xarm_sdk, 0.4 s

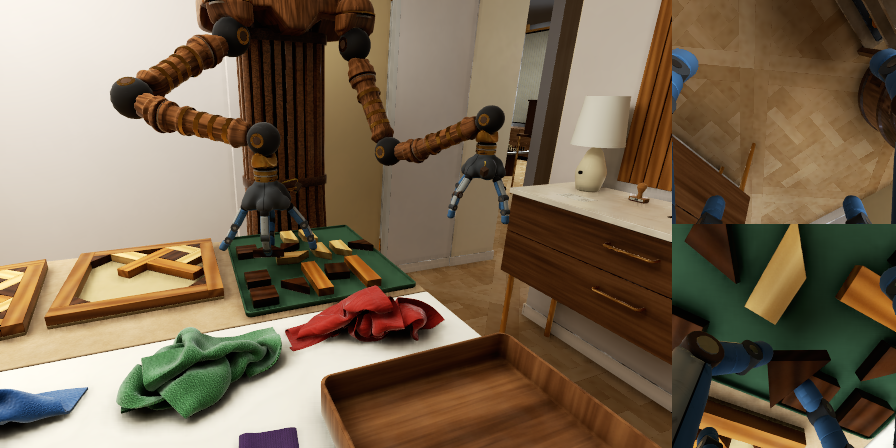R 615 -287 78, 1 0 -100, 92 -39 1, 36, tips 0 -28 178, 117 0 176, 0 28 178, -122 0 175. L 680 392 117, 0 0 -100, 0 -100 0, 195, tips 0 110 179, 110 0 179, 0 -110 179, -110 0 179. Base. Camera 1557 -540 466, -85 41 -32, 43 90 1
right.set_servo_cartesian([615.1, -287.3, 77.9, 179.7, -0.1, 67.3])
right.set_gripper_position(157)
right.move_thumb(0.0, -27.9, 178.2)
right.move_index(117.3, 0.0, 175.9)
right.move_middle(0.4, 27.8, 178.0)
right.move_ring(-121.7, 0.0, 175.5)
left.set_servo_cartesian([679.6, 392.1, 116.8, 180.0, 0.1, 0.0])
left.set_gripper_position(850)
left.move_thumb(0.0, 109.7, 178.8)
left.move_index(109.7, 0.0, 178.8)
left.move_middle(0.0, -109.8, 178.8)
left.move_ring(-109.8, 0.0, 178.8)
base.move(0.0, 0.0, 0.0)

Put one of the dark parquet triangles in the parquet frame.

right.set_servo_cartesian([591.4, -339.7, 78.0, 179.8, 0.0, 98.3])
right.set_gripper_position(92)
right.move_thumb(0.0, -16.6, 173.4)
right.move_index(115.4, 0.0, 176.4)
right.move_middle(0.1, 12.0, 170.9)
right.move_ring(-129.0, 0.0, 170.8)
left.set_servo_cartesian([679.7, 392.0, 117.3, 180.0, 0.1, 0.0])
base.move(0.0, 0.1, 0.0)
